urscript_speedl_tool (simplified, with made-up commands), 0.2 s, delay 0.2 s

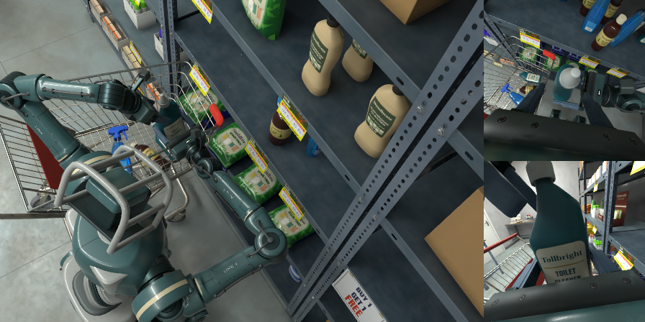R -130 1402 882, -62 7 78, 78 -9 62, 83. L -156 1312 861, 49 81 32, 62 -7 -78, 73. Base. Camera 2522, 6 88 47, 100 -7 0

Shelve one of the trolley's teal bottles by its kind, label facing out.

right: speedl(in_tool([-0.016, 0.038, -0.061, -0.32, 0.06, 0.03]), a=5)
right: rq_move(93)
left: speedl(in_tool([-0.039, -0.074, 0.054, 0.15, -0.38, -0.37]), a=5)
left: rq_move(40)
set_base([0.000, 0.000, 0.00])
